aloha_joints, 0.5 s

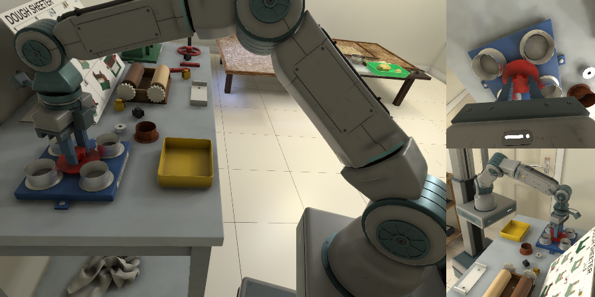R joints 28 50 44 72 -34 71 -165, 678 -43 49, 0 0 -100, 3 -100 0, 30. Torso joints 402. Base. Camera 323 329 438, 10 -79 -61, -97 -21 11
[0.487, 0.875, 0.773, 1.252, -0.597, 1.243, -2.888, 0.27, 0.402, 0.000, 0.000, 0.000]

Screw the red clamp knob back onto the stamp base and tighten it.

[0.400, 0.825, 0.589, 1.258, -0.447, 1.186, -2.121, 0.18, 0.402, 0.000, 0.000, 0.000]
